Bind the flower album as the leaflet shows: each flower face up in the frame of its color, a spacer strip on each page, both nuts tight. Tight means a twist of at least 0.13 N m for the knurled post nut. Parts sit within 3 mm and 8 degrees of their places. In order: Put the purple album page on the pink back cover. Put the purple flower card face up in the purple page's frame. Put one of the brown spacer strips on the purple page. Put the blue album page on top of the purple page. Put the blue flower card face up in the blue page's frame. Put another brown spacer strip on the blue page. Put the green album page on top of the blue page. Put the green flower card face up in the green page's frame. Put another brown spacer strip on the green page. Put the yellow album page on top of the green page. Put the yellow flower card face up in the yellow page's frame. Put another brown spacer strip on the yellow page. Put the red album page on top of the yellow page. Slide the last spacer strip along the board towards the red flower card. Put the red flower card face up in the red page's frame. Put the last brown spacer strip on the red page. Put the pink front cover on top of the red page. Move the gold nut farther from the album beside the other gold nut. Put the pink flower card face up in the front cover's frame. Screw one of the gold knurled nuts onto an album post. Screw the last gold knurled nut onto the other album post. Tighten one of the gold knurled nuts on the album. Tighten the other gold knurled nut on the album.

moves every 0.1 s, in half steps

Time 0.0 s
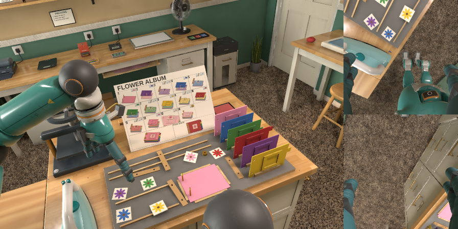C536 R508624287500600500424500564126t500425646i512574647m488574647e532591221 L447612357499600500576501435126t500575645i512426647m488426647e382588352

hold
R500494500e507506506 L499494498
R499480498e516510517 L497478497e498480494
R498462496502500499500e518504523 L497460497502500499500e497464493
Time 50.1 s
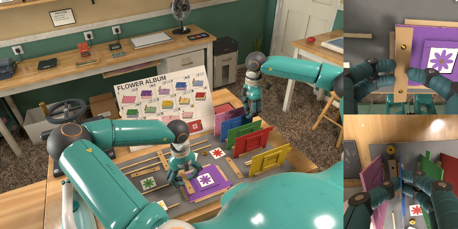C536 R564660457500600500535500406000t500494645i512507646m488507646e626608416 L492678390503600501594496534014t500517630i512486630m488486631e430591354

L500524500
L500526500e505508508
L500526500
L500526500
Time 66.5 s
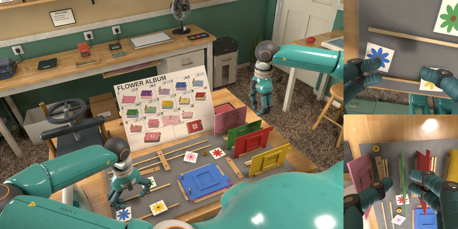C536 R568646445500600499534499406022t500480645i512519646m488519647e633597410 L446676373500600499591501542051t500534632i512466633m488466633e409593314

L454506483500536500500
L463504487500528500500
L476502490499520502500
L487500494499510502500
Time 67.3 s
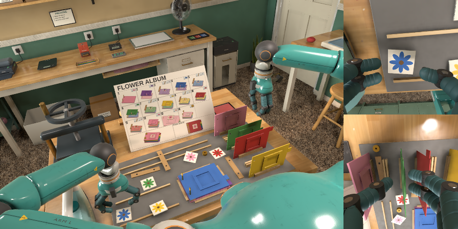C536 R568646445500600499534499406022t500480645i512519646m488519647e633597410 L438677370499600499598501521051t500534632i512466633m488466633e408594307

L503524502502502501500
L503534502
L504538500
L503534499
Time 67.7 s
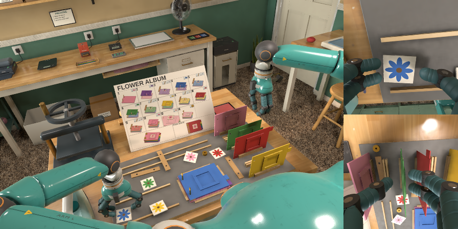C536 R568646445500600499534499406022t500480645i512519646m488519647e633597410 L439685370499600499598502520051t500534632i512466633m488466633e408595310

L500526500
L500518500
L500510500
hold
Lt500501501
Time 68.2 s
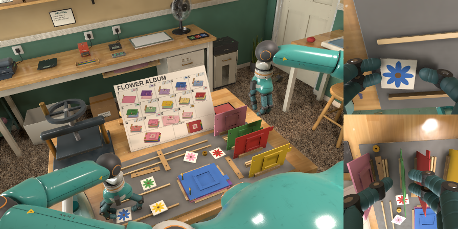C536 R568646445500600499534499406022t500480645i512519646m488519647e633597410 L439687370499600500598501520050t500534631i512466633m488466633e407596311

Lt500502501
hold
hold
hold
Lt500495499i500505498m500505498
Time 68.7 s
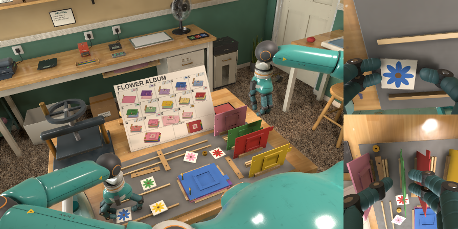C536 R568646445500600499534499406022t500480645i512519646m488519647e633597410 L439688370499600500598501520051t500534631i512466633m488466632e407596311

hold
hold
Li500505499m500505499
Lt500502501i500501500m500501500
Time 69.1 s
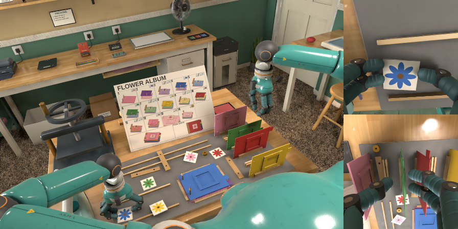C536 R568646445500600499534499406022t500480645i512519646m488519647e633597410 L439688370499600500598501520043t500532630i512471631m488471631e407597311

Lt500499500i500502499m500502499
hold
Lt500498499i500502500m500502500
Lt500496498i500504500m500504500
hold
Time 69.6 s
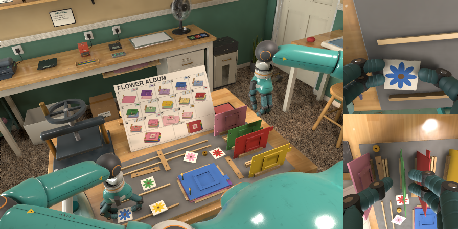C536 R568646445500600499534499406022t500480645i512519646m488519647e633597410 L439688370498600500598502520043t500532630i512472631m488472631e407597311

hold
hold
R500514500 L500500500
R500530500502500501500 L500494500
R501542498 L500486500
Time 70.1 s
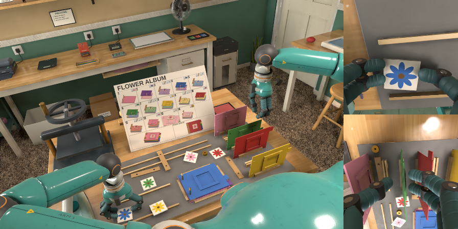C536 R568650445500600500534500406022t500480645i512519646m488519647e634599410 L438687370498600499598502520043t500532630i512472631m488472631e407596311

R501546498 L500472500
R501542498 L503452499
R500534500 L510436504
R500522500 L531440514500498500500
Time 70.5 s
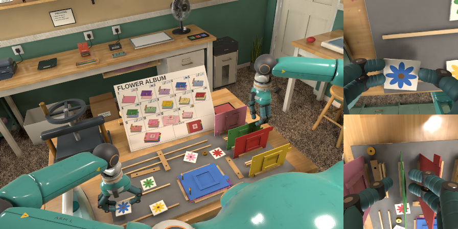C536 R568658445500600500534500406022t500480645i512519646m488519647e635602410 L440676371498600500598502520043t500532630i512472631m488472631e408593308

R500514500 L558458524500496500500e512482542
L582478534500496500500e519484573
L598494539498496499500e523490589
R499500502 L603500542499494497500e534496601
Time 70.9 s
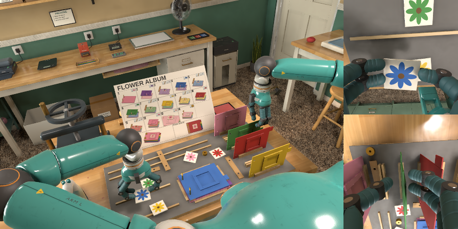C536 R568659445500600500534500406022t500480645i512519646m488519647e635602410 L458672378499600499597502523043t500532630i512472631m488472631e412590322

R500502500 L603502542501494498500e541498601
L601498541500494500500e548496598
L602500540500494500500e556500596
R500500500 L604500541499494497500e562500590
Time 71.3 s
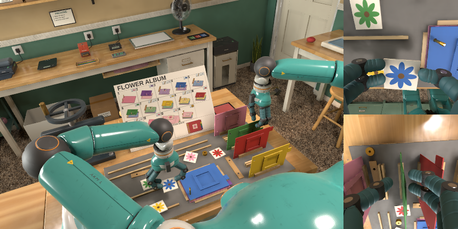C536 R568659445500600500534500406022t500480645i512519646m488519647e635603411 L480672387498600499596502528043t500532630i512472631m488472631e422590343

L603498542501494498500e569498582
L601502541500494500500e574502578
L600502540501496498500e578506572
L588516533499496497500e569514559
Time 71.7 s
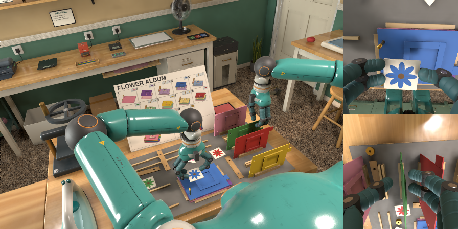C536 R568660445500600500534500406022t500480645i512519646m488519647e635603411 L502673396499600499595501532043t500532630i512472631m488472631e438590361

L568530528
L537538516500498500500
L516538505
L503524499
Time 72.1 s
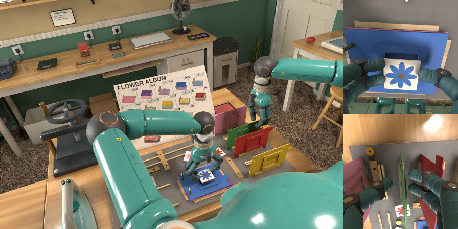C536 R568660445500600500534500406022t500480645i512519646m488519647e635603411 L509680398499600498594502533043t500532630i512472631m488472631e447595368

hold
hold
L500500500501500498500
hold
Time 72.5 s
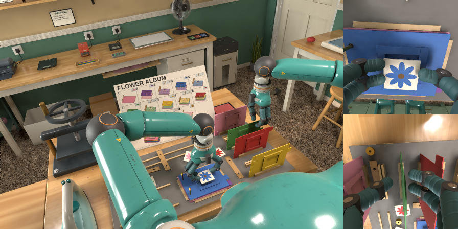C536 R568659445500600500534500406022t500480645i512519646m488519647e635603411 L509681398499600499594501533043t500532630i512472631m488472631e447596368

hold
Rt500504500i500496500m500496500 L500502500
Rt500505500i500495500m500495500 L501508503499500502500
Rt500505500m500495500 L501512503499498502500
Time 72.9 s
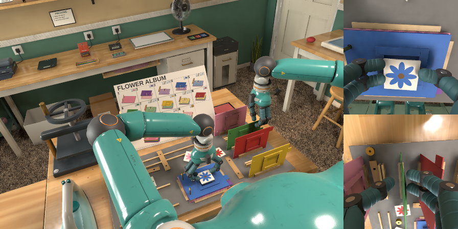C536 R568659445500600500534500406017t500482645i512516647m488516647e635603411 L509681399499600499594501533043t500532630i512472631m488472631e447596368

Rt500505500i500495500m500495500 L499514502499498502500
Rt500505500i500495500m500495500 L500510500
Rt500505500i500495500m500495500 L500506500
Rt500505500i500495500m500495500
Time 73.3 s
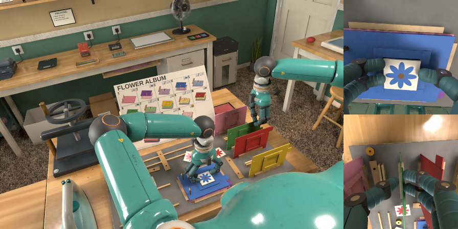C536 R568659445500600500534500406005t500488645i512511647m488511647e635603411 L509683399498600498594502534043t500532630i512472631m488472631e448597369

Rt500505500i500495500m500495500
Rt500505500i500495500m500495500
Rt500504498i500497498m500497498 Lt500497499i500504498m500504498
Rt500512493i500491495m500490495 Lt500498500i500503499m500503499
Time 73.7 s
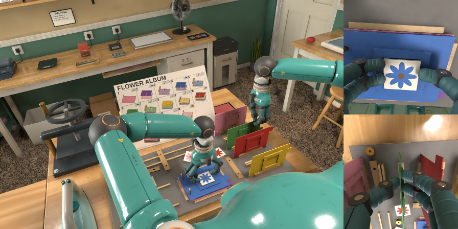C536 R568659445500600500534500406000t500492646i512507647m488507647e635603411 L509684399498600498594502534043t500532630i512472631m488472631e448597369

Rt500520488i500485492m500484491 Lt500499500i500501500m500501500
Rt500522487i500483492m500482491 Lt500500499i500499500m500499500
Ri500483492 Lt500502499i500497500m500497500
Lt500504501i500496500m500496500
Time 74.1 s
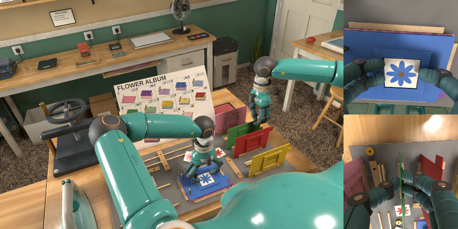C536 R568659445500600500534500406000t500493644i512506646m488506646e635603411 L509684399498600498594502534045t500533629i512471631m488471631e448597369

Lt500503502i500495502m500495502
Ri500484492
L500502500t500500501
L500500500
L500488500i500498500
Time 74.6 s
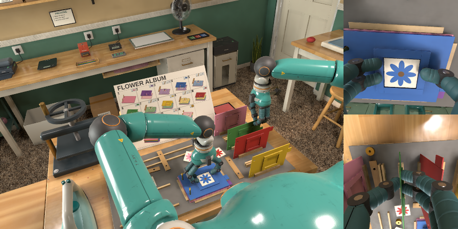C536 R568659445500600500534500406000t500493644i512506646m488506646e635603411 L509683399498600498594502534051t500535631i512467633m488467633e448597369

L497472501
L492450505i500499500
L483438513
L458452530i500501500
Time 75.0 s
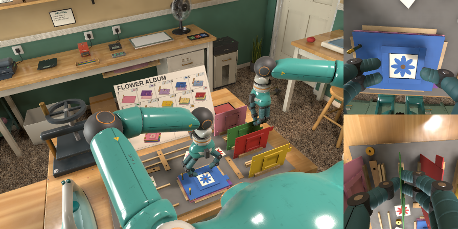C536 R568659445500600500534500406000t500493644i512506646m488506646e635603411 L508676400498600499594502534052t500535631i512466633m488467633e446593367

L434476546
L419492556500498500500
L413496561
L410500562e481508488
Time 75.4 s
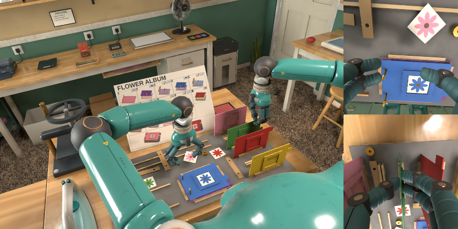C536 R568660445500600500534500406000t500493644i512506646m488506646e635603411 L491671411499600498594502535051t500535631i512467633m488467633e439594363

L411502560
L420508557502498501500
L430516549
L452522532
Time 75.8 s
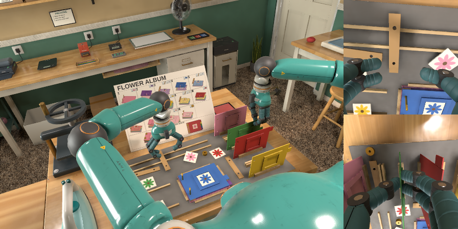C536 R568660445500600500534500406000t500493644i512506646m488506646e635603410 L474672423499600498594502535051t500535631i512467633m488467633e437597362

L476524516
L492516505
hold
hold
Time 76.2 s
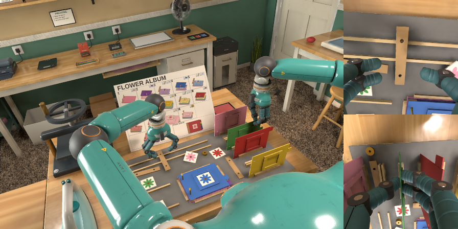C536 R568659445500600500534500406000t500493644i512506646m488506646e635603410 L471676425498600499594502535051t500535631i512467633m488467633e437600362

hold
L500502500t500491498i500508498m500508498
L500504500t500499500i500501500m500501500
L500506500t500498500i500501500m500501500
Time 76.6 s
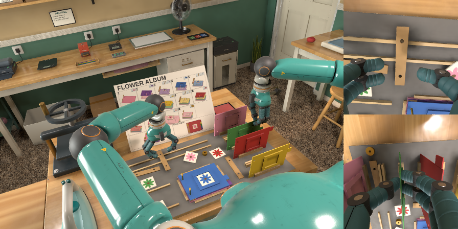C536 R568659445500600500534500406000t500493644i512506646m488506646e635603410 L470676425498600499594502535043t500530631i512471632m488471632e437600362

L502508501t500497499i500504499m500504499
L500512500t500502500i500498500m500498500
L499518497t500500499i500500499m500499499
L499528497t500494499i500506499m500506499
